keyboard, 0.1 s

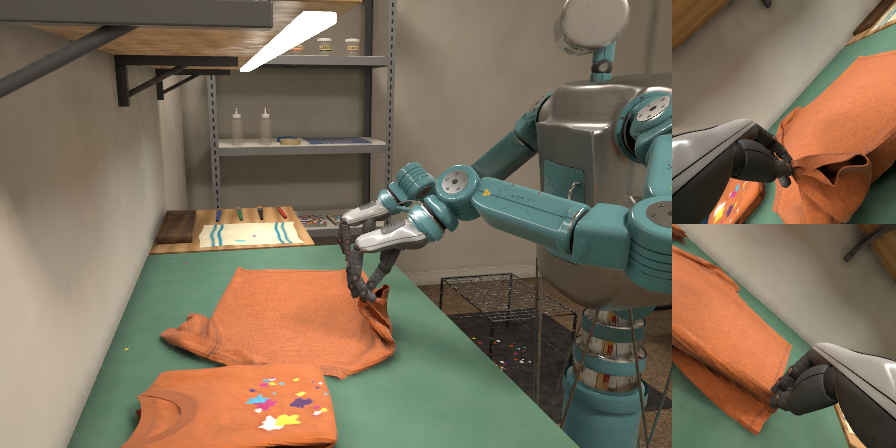R 34 368 1194, -21 98 0, -98 -21 0, 0, tips 15 40 125, 22 51 126, 4 45 123. L 52 321 832, -21 98 0, 98 21 1, 0, tips 16 -51 123, 20 -65 125, 5 -39 121. Base. Camera 414, 0 24 97, 100 0 0

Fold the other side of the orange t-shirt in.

R> a4 j1 L> a8 f2 w1 q1 j1
